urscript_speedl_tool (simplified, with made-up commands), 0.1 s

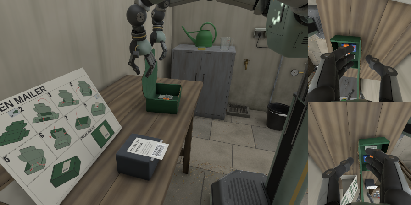R 14 239 1128, -3 98 -21, 97 -2 -23, 28, tips 0 -24 145, 23 23 147, 0 22 147, -23 23 146. L -51 237 828, 6 98 20, -97 1 23, 28, tips 0 24 145, 23 -22 146, 0 -22 147, -23 -22 147. Base. Camera 460, -1 43 90, 100 1 0

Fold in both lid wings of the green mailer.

right: speedl(in_tool([-0.006, -0.009, 0.113, -0.10, 0.01, -0.04]), a=5)
right: rq_move(210)
right: set_thumb([0.000, -0.057, 0.020])
right: set_index([0.000, 0.011, 0.010])
right: set_middle([0.000, 0.007, 0.010])
right: set_ring([0.000, 0.010, 0.010])
left: speedl(in_tool([0.008, 0.009, 0.117, 0.00, 0.00, 0.00]), a=5)
left: rq_move(213)
left: set_thumb([0.000, 0.057, 0.020])
left: set_index([0.000, -0.010, 0.008])
left: set_middle([0.000, 0.000, 0.000])
left: set_ring([0.000, 0.000, 0.000])
set_base([0.000, 0.000, 0.00])
